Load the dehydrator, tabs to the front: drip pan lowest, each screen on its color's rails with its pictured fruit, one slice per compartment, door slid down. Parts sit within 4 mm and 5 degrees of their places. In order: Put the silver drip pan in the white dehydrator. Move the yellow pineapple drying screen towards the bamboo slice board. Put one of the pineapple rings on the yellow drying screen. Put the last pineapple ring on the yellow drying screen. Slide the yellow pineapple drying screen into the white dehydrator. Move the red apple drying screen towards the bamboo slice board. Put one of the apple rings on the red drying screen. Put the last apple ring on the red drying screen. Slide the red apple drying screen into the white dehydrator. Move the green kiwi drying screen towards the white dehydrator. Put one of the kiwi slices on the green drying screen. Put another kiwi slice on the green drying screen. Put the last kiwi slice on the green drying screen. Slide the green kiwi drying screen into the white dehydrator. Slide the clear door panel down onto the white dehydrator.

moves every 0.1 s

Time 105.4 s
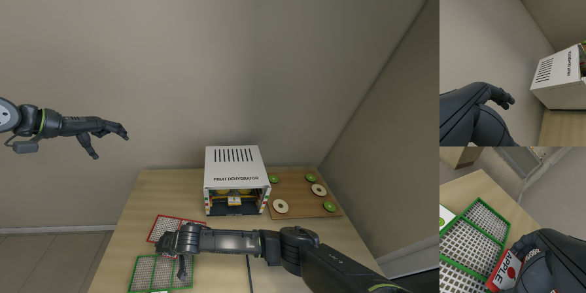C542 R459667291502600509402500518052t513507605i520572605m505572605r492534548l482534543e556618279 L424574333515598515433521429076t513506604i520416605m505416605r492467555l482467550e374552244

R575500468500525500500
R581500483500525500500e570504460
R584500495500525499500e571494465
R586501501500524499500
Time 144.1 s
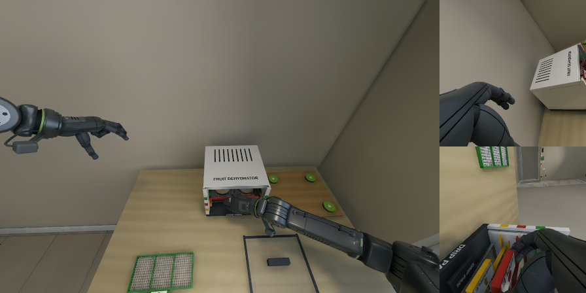C542 R518649332492572569400495494053t513505605i520571605m505570605r491536547l482535543e606603267 L423574333515598515433521429076t513506604i520416605m505416605r492467555l482467550e373552244

R501501503512500502500
R501501503512499502500
R501501503512499502500
R501501502511500501500t500511499i499493500m500499500
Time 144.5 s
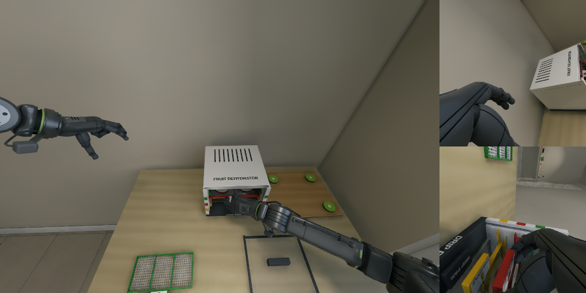C542 R518650334490562578400494492052t513505605i520571605m505569605r491536547l482535543e605606262 L423574333515598515433521429076t513506604i520416605m505416605r492467555l482467550e373552244

R501501502509500501500
R501500502507500501500
R501500503
R500500504
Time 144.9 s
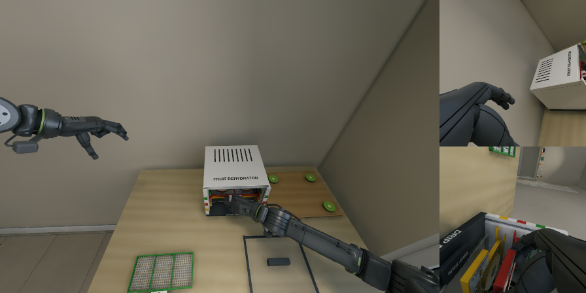C542 R518650335490555583401493492052t513506604i520572605m505569605r491536547l482535543e604609259 L423574333515598515433521429076t513506604i520416605m505416605r492467555l482467550e373552244

R500499505
R500499504
R501499504
R501499503
